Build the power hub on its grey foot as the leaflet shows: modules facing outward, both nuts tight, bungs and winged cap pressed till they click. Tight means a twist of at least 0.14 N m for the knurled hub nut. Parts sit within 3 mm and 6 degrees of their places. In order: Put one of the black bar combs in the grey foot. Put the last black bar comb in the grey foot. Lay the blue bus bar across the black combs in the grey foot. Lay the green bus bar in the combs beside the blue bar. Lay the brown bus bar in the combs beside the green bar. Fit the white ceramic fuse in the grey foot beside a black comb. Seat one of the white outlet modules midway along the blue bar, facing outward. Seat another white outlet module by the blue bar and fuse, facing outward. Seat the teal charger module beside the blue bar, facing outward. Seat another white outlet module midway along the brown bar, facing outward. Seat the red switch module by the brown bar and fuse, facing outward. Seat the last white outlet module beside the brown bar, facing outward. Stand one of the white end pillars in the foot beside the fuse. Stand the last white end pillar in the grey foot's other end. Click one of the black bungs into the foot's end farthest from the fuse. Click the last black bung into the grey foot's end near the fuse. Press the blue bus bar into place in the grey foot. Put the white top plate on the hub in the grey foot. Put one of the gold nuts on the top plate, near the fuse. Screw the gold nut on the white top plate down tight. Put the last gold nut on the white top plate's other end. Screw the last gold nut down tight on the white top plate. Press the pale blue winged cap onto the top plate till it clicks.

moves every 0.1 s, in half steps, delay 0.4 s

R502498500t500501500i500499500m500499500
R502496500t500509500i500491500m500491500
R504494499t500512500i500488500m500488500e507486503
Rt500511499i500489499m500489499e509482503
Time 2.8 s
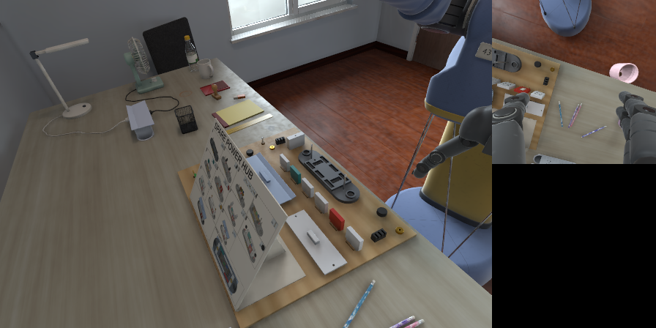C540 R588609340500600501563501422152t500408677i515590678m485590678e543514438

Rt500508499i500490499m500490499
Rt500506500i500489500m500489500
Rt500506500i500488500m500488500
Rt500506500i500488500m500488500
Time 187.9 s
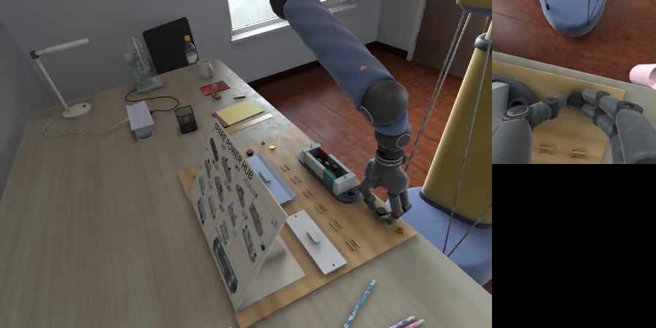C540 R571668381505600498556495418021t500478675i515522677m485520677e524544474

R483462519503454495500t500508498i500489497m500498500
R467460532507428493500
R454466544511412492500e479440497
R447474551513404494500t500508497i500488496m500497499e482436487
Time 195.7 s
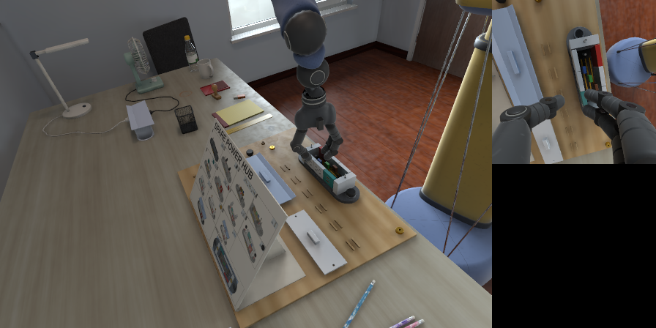C540 R527642421507600503599493515032t500472676i515527678m485527678e510505514

R404522584498494502500
R407522586498494502500
R405522586499494504500
R408522584499494504500e508502537
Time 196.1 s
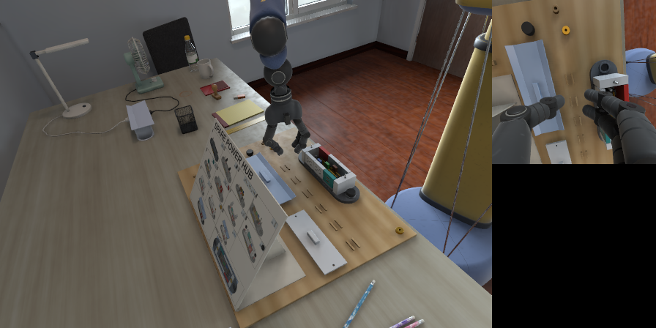C540 R507648439507600502598493520032t500472676i515527678m485527678e511504529

R410526583498494502500e506504527
R431530562498496502500
R463540536
R488536512t500499500
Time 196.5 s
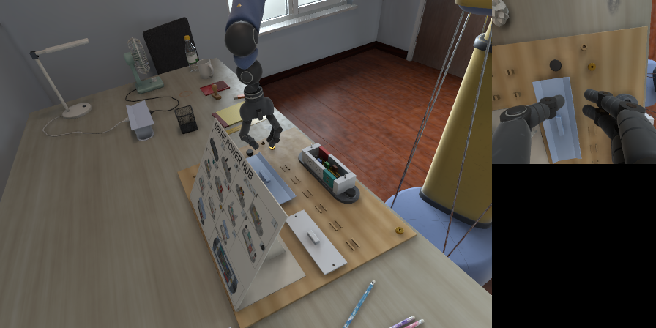C540 R487653457506600501597494524032t500472676i515527678m485527678e514505540

R500518502
hold
hold
hold
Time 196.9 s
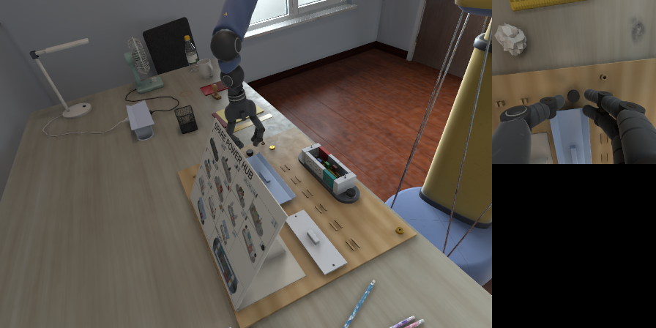C540 R477661466506600500596494526033t500472676i515527678m485527678e514508541

hold
hold
hold
hold
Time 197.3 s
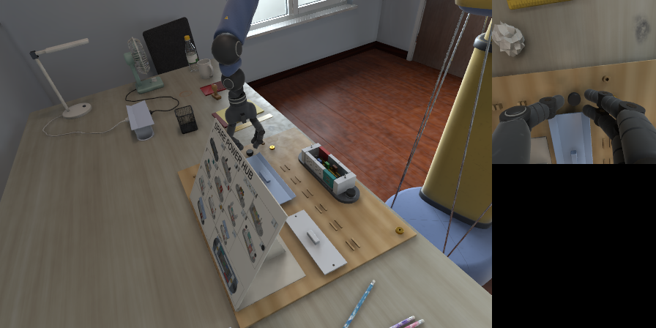C540 R477662466505600500596495526033t500471676i515527678m485527678e514508542

R502510498500498500500
R500522498
R502530500
R502526500
R502514500
R502502500
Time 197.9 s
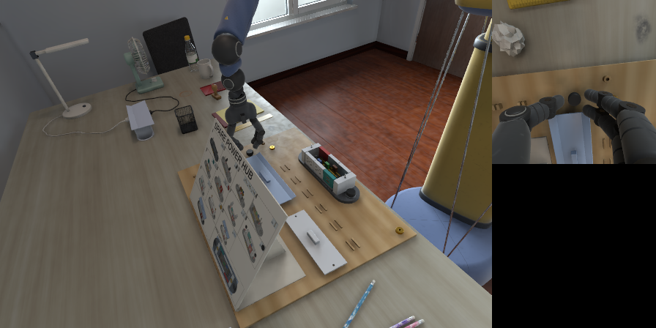C540 R477664466505600500596495527033t500471676i515527678m485527678e514510540

hold
hold
hold
Rt500503500i500496500m500496500
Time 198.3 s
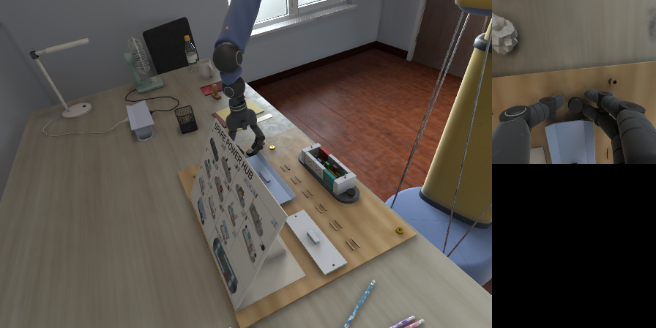C540 R477669465505600500596495527033t500471676i515527678m485527678e514512539

Rt500510500i500490500m500495500
Ri500495500m500495500
Rt500504500i500495500m500495500
Ri500499499m500497499
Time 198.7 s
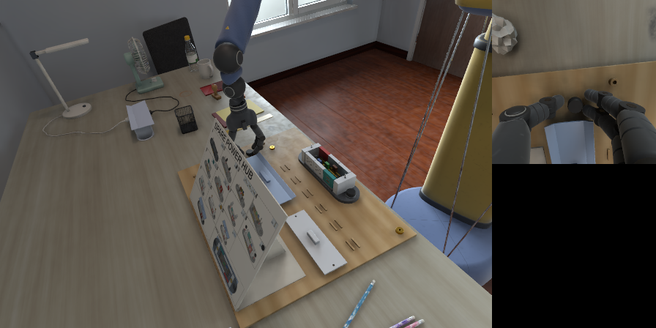C540 R477669466505600500596495527032t500472676i515527678m485526678e514512539

Rt500504498i500496498m500494498
Rt500509496i500493497m500491497
Rt500510496i500493498m500491497
R502494500t500510497m500490497
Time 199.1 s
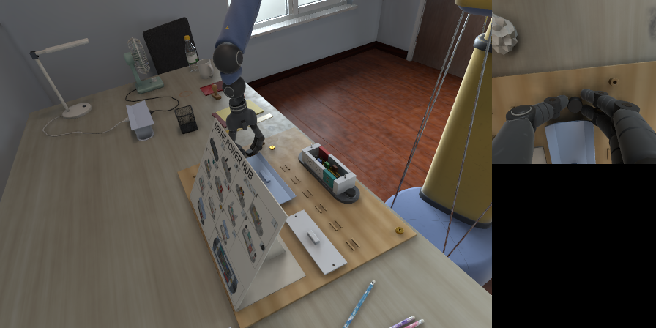C540 R477669466505600500596495527021t500478677i515520678m485523679e514512539

R504486499t500509497
R506474499i500498499m500488496
R520460497498496500500t500509497
R539452492496490499500i500498500
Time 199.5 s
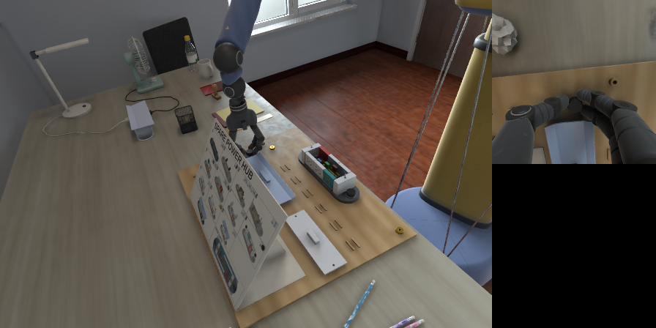C540 R477669466505600500596495527015t500480675i515513675m485523678e514512539

R573456486493484497500e504480528
R596468480493480495500e506484527
R612478476491478493500e506490523
R618488477491478493500e508504523
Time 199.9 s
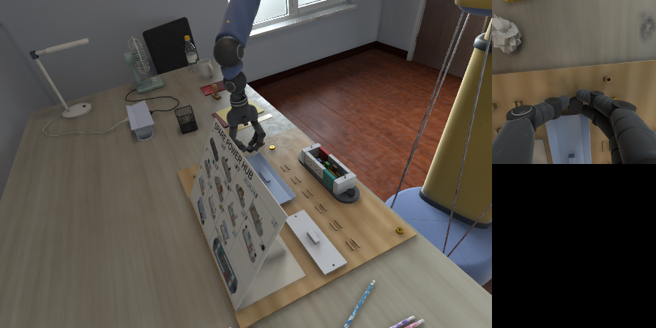C540 R481662465505600499595496530015t500481676i515512675m485523678e515508544

R620492477493478493500e507508519
R616494477492480491500e503506508
R610500478492480491500
R600506480493482493500
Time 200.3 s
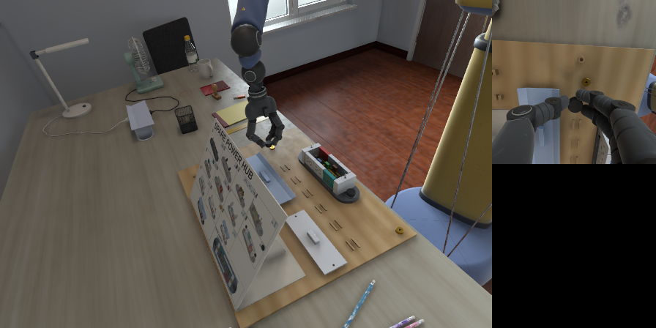C540 R502657460509599494590495544015t500481676i515512676m485523678e516505550

R571522487495488495500
R533530493
R510522498500498498500
hold
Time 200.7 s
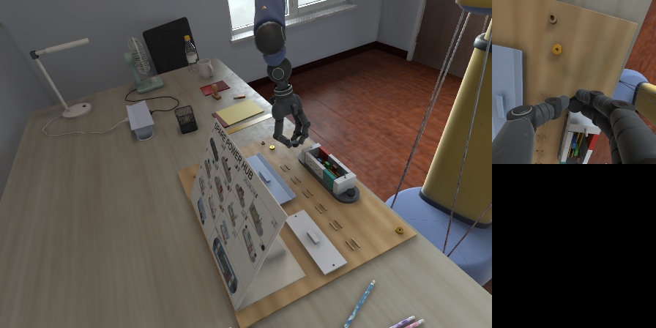C540 R525658456514599491582493557015t500481676i515512676m485523678e517507551

R502498500
hold
hold
hold
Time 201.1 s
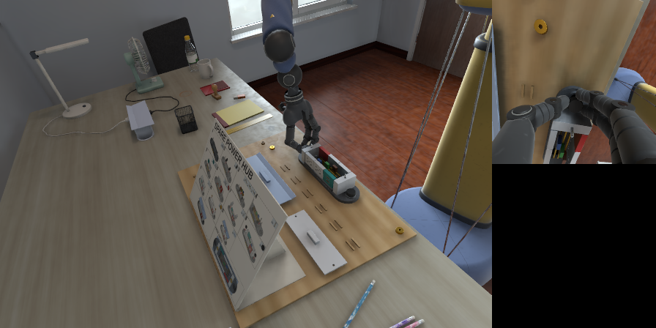C540 R529662455516598491580492559015t500481676i515512676m485523678e517510549

hold
R504500499
R506504499500502500500
R506506499
R504504499
R500502502502500502500
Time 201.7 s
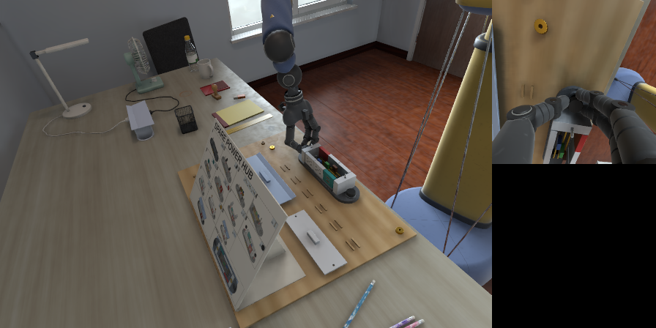C540 R529662455516598491580492559015t500481676i515512676m485523678e517510549

R501500504505500503500
R502500500511500506500
R505500495517500507500
R505500493517500507500
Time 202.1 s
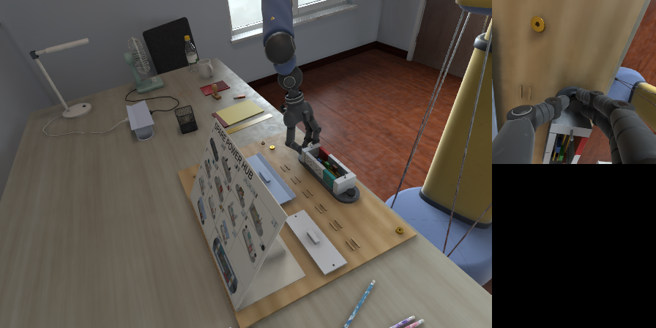C540 R529664455516598491581492558015t500481676i515512676m485523678e517511548

R505500493513500506500
hold
Rt500508498i500498499m500487496
hold
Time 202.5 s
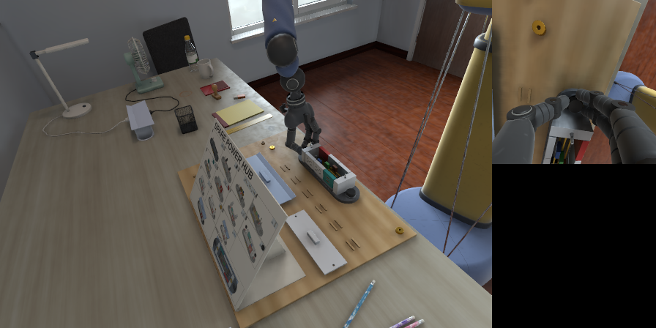C540 R529664455512599499581491558015t500481676i515512676m485523678e515512540

hold
hold
hold
hold
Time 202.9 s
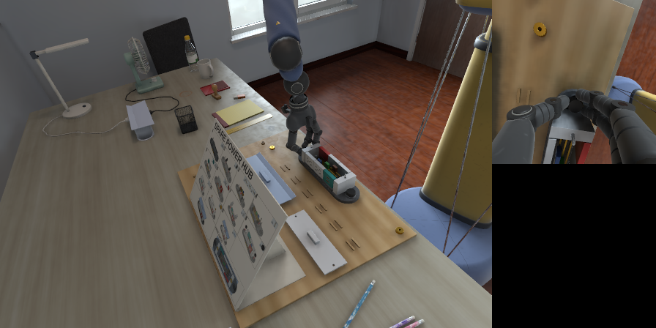C540 R529665455510599503581490557015t500480676i515512676m485523678e514512537

R504502499t500511496i500496499m500484495
R504506499t500512496
R504508499i500495499
R504510499i500496498
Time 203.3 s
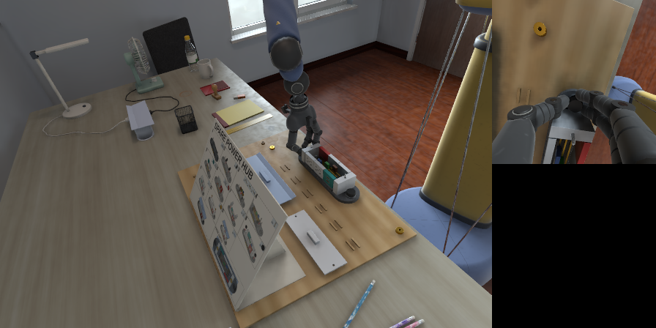C540 R529665455510599503581490557015t500480676i515512675m485523678e514512537

R504512499
R504516499t500509497m500486496
R504516501t500511496i500497499m500486496
Rt500512495i500495498m500484495
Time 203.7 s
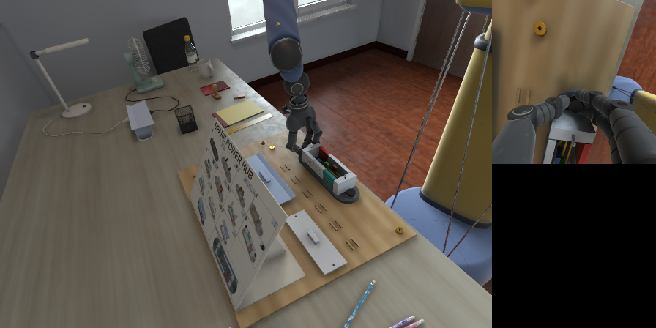C540 R529665454510599503581490557013t500481676i515511676m485523678e514512537

Rt500514495i500493498m500482495
Rt500515494i500492497m500481494
Rt500516494i500491497m500480494
hold
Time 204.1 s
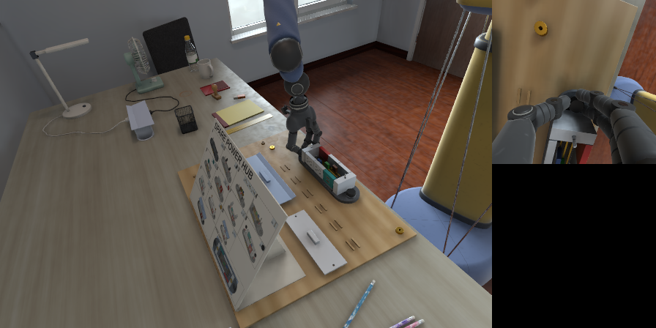C540 R529666454509600503581491558013t500483675i515512676m485525679e514513537

hold
R506510501
R506506501
R506502501e499500492
R506498501t500514494i500493497m500481494
R506494501
R506490501t500513495i500495498m500483495
Rt500513495
Rt500513495i500496499m500484495
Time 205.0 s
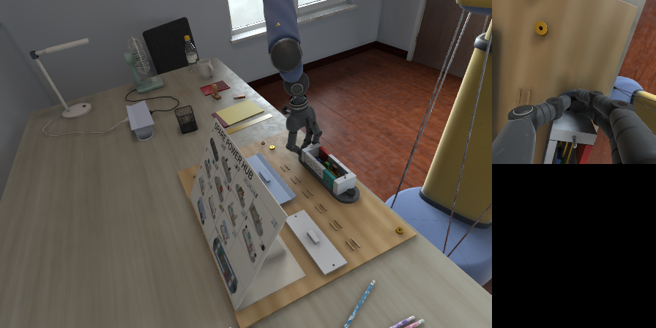C540 R529666454510599503581490558012t500483675i515511676m485524679e514512537

Rt500509496i500499500m500487496
Ri500500499m500488496
Rt500509497i500501500m500489497
hold
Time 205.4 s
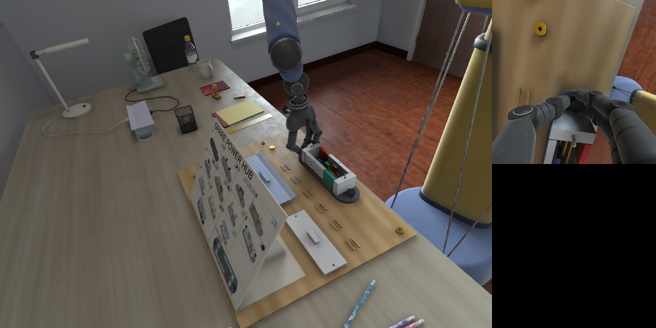C540 R529665455510599503581490557013t500481676i515511676m485524679e514512537

Rt500510496i500499500
Ri500499500
Rt500507497m500492497
Rt500502499i500500499m500497499
Rt500499500i500501500m500501500
Rt500498500i500503500m500502500
Rt500497500i500504500m500504500
Rt500497500i500505500m500505500
Rt500493500i500513501m500504499
Rt500495500i500511502m500500499
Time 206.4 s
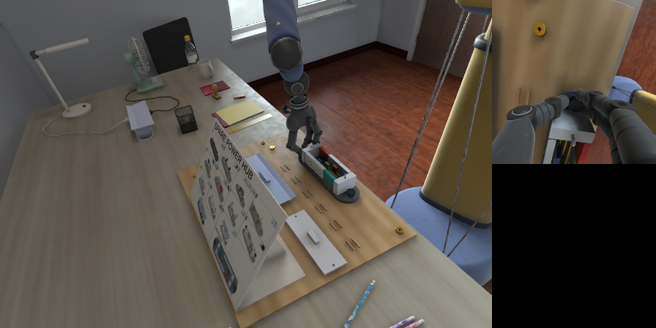C540 R529665455510599503581490557017t500479676i515512676m485525679e514512537

Ri500508502
Rt500499500i500504501
R502494500
R502480500
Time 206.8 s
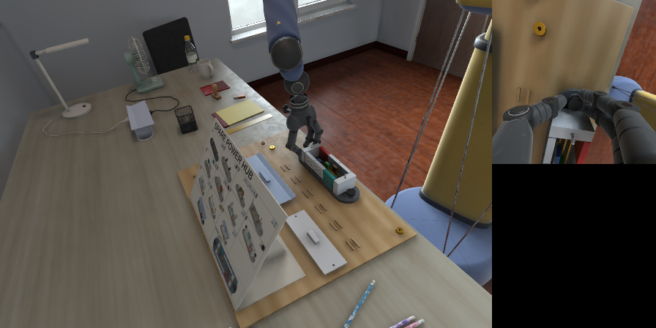C540 R529665455510599503581490557031t500473677i515523677m485529679e514512537

R502462500
R501442496
R503430491
R501424467e492462489
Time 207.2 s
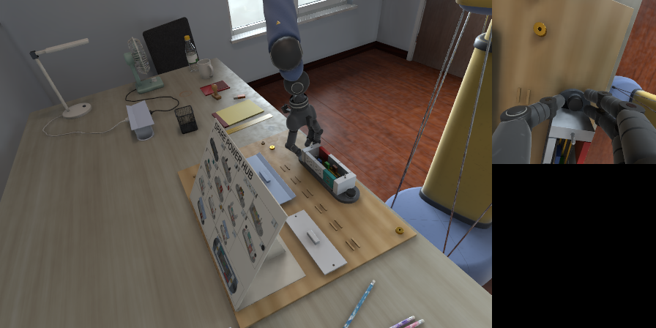C540 R529663455510599503581490557033t500472677i515527678m485528679e514511537

R499428443
R496462424
R496502424
R497528446
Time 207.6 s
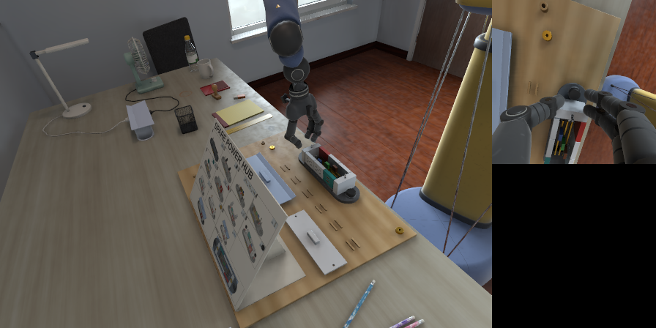C540 R529650452510599503581490557033t500472677i515527678m485528679e513505539

R500532476
R503520495
hold
hold
